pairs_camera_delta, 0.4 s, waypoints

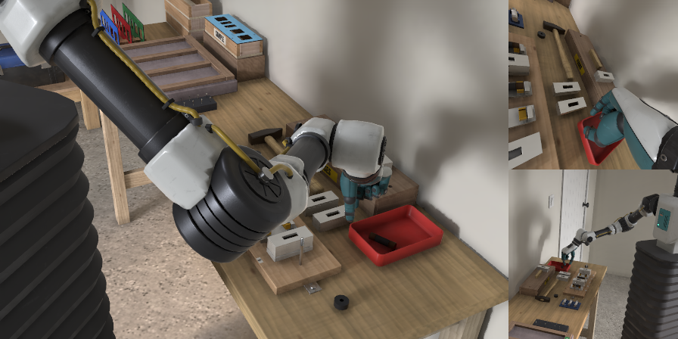R 180 70 1042, 0 83 56, 36 -52 77, 13, tips 15 27 124, 15 67 126, 7 43 74, -10 40 66, -21 39 60. Base. Camera 1504, 1 -83 -55

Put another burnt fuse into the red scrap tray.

position x=-87 y=-22 z=+12 rotation rx=+1.6 ry=-21.3 rz=-13.9 grip=+1 thumb thumb_x=+0 thumb_y=+0 thumb_z=+0 index index_x=+0 index_y=+0 index_z=+0 middle middle_x=+0 middle_y=+0 middle_z=+0 ring ring_x=-1 ring_y=+1 ring_z=+0 little little_x=+0 little_y=+0 little_z=-1 | base forward=+0 left=+0 turn_left=+0.0
